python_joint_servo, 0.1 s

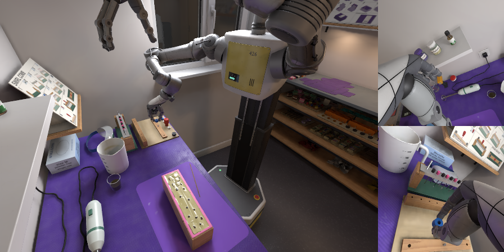R joints 44 69 -55 132 -142 99 -75, 468 -303 131, -1 0 -100, 78 -62 0, 6, tips 16 34 134, 17 65 135, 7 48 70, -11 45 63. L joints 110 38 -62 88 78 -98 72, 675 -6 606, 0 0 -100, -100 0 0, 104, tips 9 10 133, 25 -112 135, 6 -113 135, -11 -113 131. Torso joints 882. Base. Camera 893 461 687, -54 -61 -58, -74 67 -1
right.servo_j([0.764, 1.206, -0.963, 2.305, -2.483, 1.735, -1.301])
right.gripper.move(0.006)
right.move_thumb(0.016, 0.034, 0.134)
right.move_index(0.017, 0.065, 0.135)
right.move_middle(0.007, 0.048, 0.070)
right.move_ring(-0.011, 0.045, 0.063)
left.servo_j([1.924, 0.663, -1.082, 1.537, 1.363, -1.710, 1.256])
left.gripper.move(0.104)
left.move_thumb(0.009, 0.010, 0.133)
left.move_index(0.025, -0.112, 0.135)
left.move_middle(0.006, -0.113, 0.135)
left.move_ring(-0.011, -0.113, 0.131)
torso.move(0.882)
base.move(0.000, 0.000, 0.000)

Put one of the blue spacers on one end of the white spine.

right.servo_j([0.814, 1.220, -0.946, 2.176, -2.442, 1.638, -1.415])
right.gripper.move(0.000)
right.move_thumb(0.017, 0.041, 0.132)
right.move_index(0.018, 0.059, 0.133)
right.move_ring(-0.011, 0.045, 0.062)
